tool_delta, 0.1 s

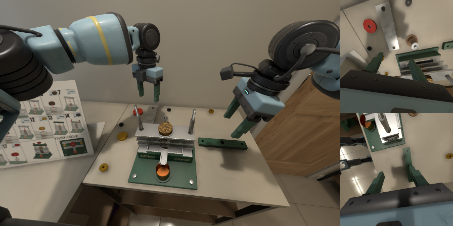R 186 250 229, -17 99 2, 9 0 100, 68. L -89 267 402, -6 99 -10, 85 0 -53, 70. Base. Head 5 42. Camera 450, 0 67 74, 100 0 0

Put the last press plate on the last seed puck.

R500500500 L516484542498498482500 B500500500
